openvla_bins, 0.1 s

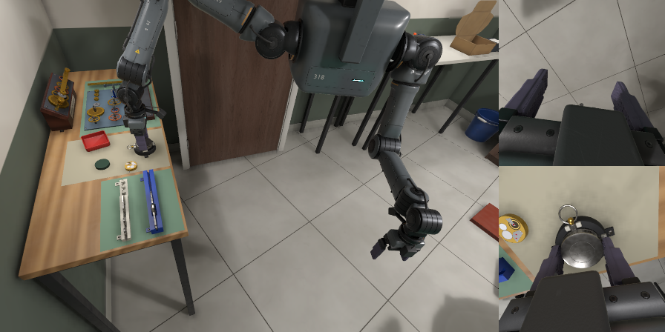R -403 -94 999, -9 70 71, -19 -71 68, 57. L 472 300 886, -9 70 71, -100 -7 -5, 94. Camera 1566, 9 -70 -71

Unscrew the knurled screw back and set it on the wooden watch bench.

128 128 128 130 115 114 129 128 128 128 128 128 128 255
